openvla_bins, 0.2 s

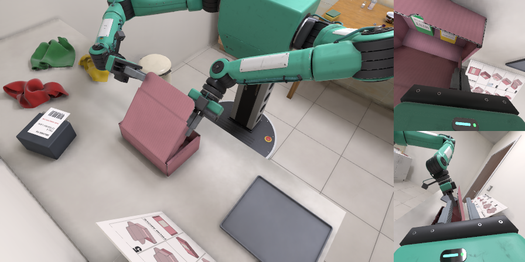R -159 -165 775, 80 44 -40, -46 2 -89, 34. L -30 1 763, -54 84 7, 81 55 -21, 2. Base. Camera 737, 6 -61 -79

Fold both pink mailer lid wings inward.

128 128 128 128 128 128 10 128 128 128 128 129 128 90 128 128 128
